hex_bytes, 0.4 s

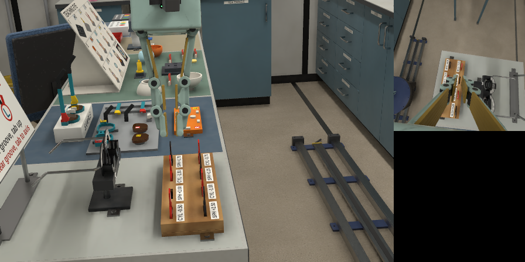R -64 342 877, -1 96 -27, -100 -2 -4, 15. Camera 512, -2 38 92, 100 5 0

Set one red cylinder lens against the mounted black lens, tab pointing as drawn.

7315E3A2D80099F7FBEA2
